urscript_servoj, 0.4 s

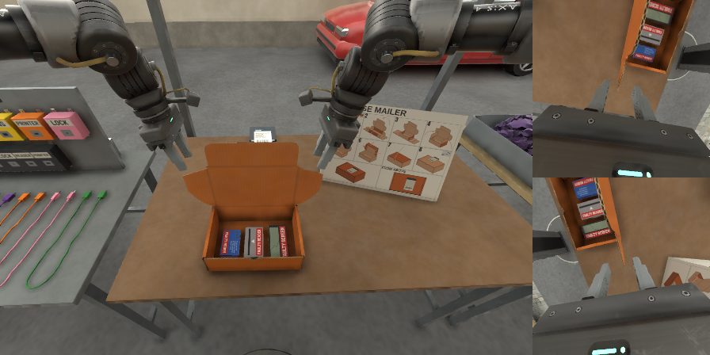R joints 122 30 -114 101 -65 28 -102, 539 -183 269, 2 21 -98, 100 -7 0, 40. L joints 120 23 -115 91 -65 33 -114, 566 157 268, -2 -21 -98, -100 8 0, 40. Torso joints 695. Base. Camera 132 -8 614, 71 -7 -70, -9 -100 0
servoj([2.1241, 0.5174, -1.9820, 1.7547, -1.1371, 0.4973, -1.7819]) # right
rq_move(161) # right
servoj([2.0968, 0.4033, -2.0069, 1.5796, -1.1371, 0.5756, -1.9873]) # left
rq_move(161) # left
set_torso([0.695])
set_base([0.000, 0.000, 0.0000])

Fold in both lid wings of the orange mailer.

servoj([2.0236, 0.5321, -1.9982, 1.7908, -1.0850, 0.3841, -1.7726]) # right
rq_move(224) # right
servoj([2.0038, 0.4122, -2.0215, 1.6104, -1.0856, 0.4738, -1.9809]) # left
rq_move(219) # left
set_base([0.000, 0.000, 0.0003])
